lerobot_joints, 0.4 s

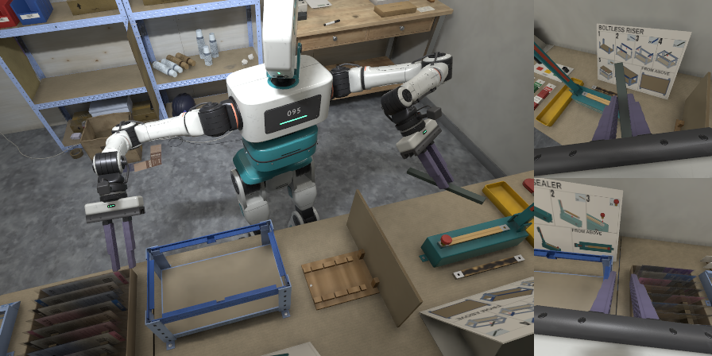R joints 115 119 -89 116 -100 66 10, 390 -607 1106, 75 -18 -64, -24 -97 0, 28. L joints 116 47 -93 116 -117 94 84, 560 251 1170, 72 27 -65, 34 -94 -1, 19. Torso joints 372. Base. Camera 877 -399 1835, -61 25 -75, 41 91 -4
{"right_j1.pos": 114.6, "right_j2.pos": 119.1, "right_j3.pos": -88.7, "right_j4.pos": 115.8, "right_j5.pos": -99.5, "right_j6.pos": 66.0, "right_j7.pos": 9.7, "right_grip.pos": 22, "left_j1.pos": 115.9, "left_j2.pos": 47.0, "left_j3.pos": -93.0, "left_j4.pos": 115.6, "left_j5.pos": -117.2, "left_j6.pos": 94.3, "left_j7.pos": 84.2, "left_grip.pos": 15, "t1.pos": 372.5, "forward.pos": 0.0, "left.pos": 0.0, "turn_left.pos": 0.0}

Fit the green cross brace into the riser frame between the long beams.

{"right_j1.pos": 114.6, "right_j2.pos": 119.0, "right_j3.pos": -88.7, "right_j4.pos": 115.7, "right_j5.pos": -99.5, "right_j6.pos": 66.1, "right_j7.pos": 9.7, "right_grip.pos": 22, "left_j1.pos": 117.2, "left_j2.pos": 46.4, "left_j3.pos": -93.3, "left_j4.pos": 115.0, "left_j5.pos": -116.2, "left_j6.pos": 93.4, "left_j7.pos": 83.5, "left_grip.pos": 0, "t1.pos": 372.4, "forward.pos": -0.1, "left.pos": 0.0, "turn_left.pos": 0.0}
